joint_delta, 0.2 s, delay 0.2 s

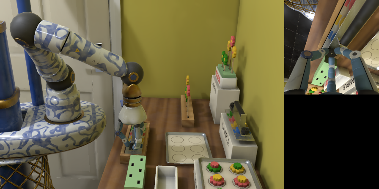R joints -70 -46 -101 123 -55 60 18, 298 -280 67, 0 0 -100, 95 -32 0, 19, tips 0 -17 146, 15 8 145, -15 9 146. Torso joints 472. Base. Camera 155 -1160 608, 18 91 -38, 98 -20 0

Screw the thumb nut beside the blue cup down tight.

R492530477500527475658485t500521489i476487484m526484482 B500500500
